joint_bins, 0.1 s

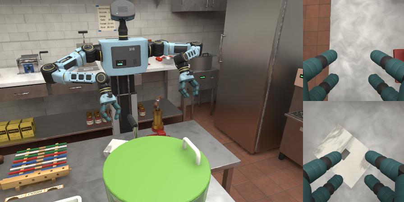R joints 61 61 -78 129 -136 73 -27, 467 -176 206, 50 8 -86, 15 -99 0, 29, tips 18 -23 131, 19 23 131, -19 23 131, -19 -23 131. L joints 81 80 -85 132 -121 74 -36, 467 297 277, 50 8 -86, -1 -100 -9, 42, tips 19 29 131, 19 -29 131, -19 -29 131, -19 29 131. Torso joints 772. Base. Camera 1517 -309 733, -87 30 -38, 33 94 -1

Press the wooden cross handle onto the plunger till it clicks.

done
